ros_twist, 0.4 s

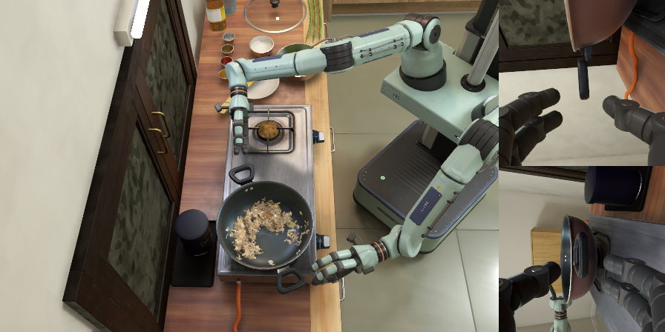R 822 -361 975, 65 72 -24, -16 -18 -97, 50, tips 0 -37 176, 15 35 178, -15 35 178. L 960 131 957, 93 -37 -2, -1 1 -100, 50, tips 0 37 176, 15 -36 178, -15 -36 178. Camera 1370 409 2325, -32 -43 -84, -73 68 -6

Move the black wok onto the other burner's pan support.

right_twist: {linear: {x: -0.048, y: -0.052, z: 0.030}, angular: {x: 0.00, y: 0.00, z: 0.00}}
right_gripper: {position: 0.050}
right_thumb: {thumb_x: 0.000, thumb_y: 0.000, thumb_z: 0.000}
right_index: {index_x: 0.000, index_y: 0.000, index_z: 0.000}
right_middle: {middle_x: 0.000, middle_y: 0.000, middle_z: 0.000}
left_twist: {linear: {x: -0.069, y: 0.027, z: 0.015}, angular: {x: 0.00, y: 0.00, z: 0.00}}
left_gripper: {position: 0.050}
left_thumb: {thumb_x: 0.000, thumb_y: 0.000, thumb_z: 0.000}
left_index: {index_x: 0.000, index_y: 0.000, index_z: 0.000}
left_middle: {middle_x: 0.000, middle_y: 0.000, middle_z: 0.000}
